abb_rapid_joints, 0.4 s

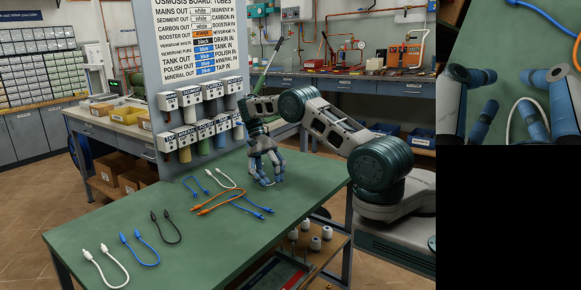R joints -74 82 57 55 38 101 -26, 472 97 33, -49 18 -85, 80 -30 -52, 50, tips 0 -35 158, 35 0 157, 0 34 157, -34 0 158. Torso joints 578. Base. Camera -134 903 538, 69 -64 -34, -70 -71 -8
MoveAbsJ [-74.3,81.8,56.8,54.9,37.9,101.2,-26.3], vmax, fine, tool0;
g_MoveTo 49.8;
Set_thumb [0.0,-34.7,157.6];
Set_index [34.7,0.0,157.4];
Set_middle [0.0,34.2,156.9];
Set_ring [-34.2,0.0,157.6];
Set_torso [578.4];
Set_base [0.0,0.0,0.0];

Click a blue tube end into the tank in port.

MoveAbsJ [-84.8,90.0,57.0,55.5,43.7,101.6,-30.0], vmax, fine, tool0;
g_MoveTo 51.8;
Set_index [34.8,0.0,157.4];
Set_middle [0.0,35.5,157.4];
